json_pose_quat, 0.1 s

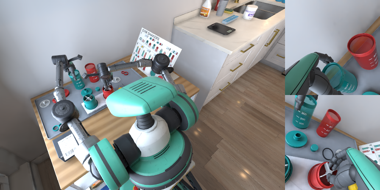R 575 -22 102, -7 2 -100, 92 -39 -7, 14, tips 15 33 124, 24 62 125, 6 62 125, -10 43 56, -22 41 51. L 798 107 125, 0 -1 -100, -97 26 0, 90, tips 15 5 125, 24 -99 125, 6 -99 125, -10 -40 66, -22 -39 60. Base. Camera -116 193 786, 53 -39 -75, -61 -79 -2
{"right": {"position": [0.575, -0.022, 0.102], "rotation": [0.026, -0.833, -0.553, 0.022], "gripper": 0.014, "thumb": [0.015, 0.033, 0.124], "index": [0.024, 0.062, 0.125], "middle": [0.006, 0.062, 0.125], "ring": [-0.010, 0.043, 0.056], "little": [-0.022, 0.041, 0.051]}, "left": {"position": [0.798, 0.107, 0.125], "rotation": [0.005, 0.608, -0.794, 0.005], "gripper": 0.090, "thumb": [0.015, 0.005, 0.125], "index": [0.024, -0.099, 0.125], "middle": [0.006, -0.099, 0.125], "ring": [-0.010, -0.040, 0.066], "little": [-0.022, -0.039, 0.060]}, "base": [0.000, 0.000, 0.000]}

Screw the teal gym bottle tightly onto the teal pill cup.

{"right": {"position": [0.573, -0.022, 0.100], "rotation": [0.002, -0.833, -0.553, 0.006], "gripper": 0.000, "thumb": [0.015, 0.045, 0.121], "index": [0.023, 0.057, 0.123], "middle": [0.006, 0.056, 0.123], "ring": [-0.011, 0.042, 0.056], "little": [-0.021, 0.041, 0.052]}, "left": {"index": [0.024, -0.100, 0.125], "middle": [0.006, -0.100, 0.125], "ring": [-0.010, -0.039, 0.065], "little": [-0.021, -0.039, 0.059]}}
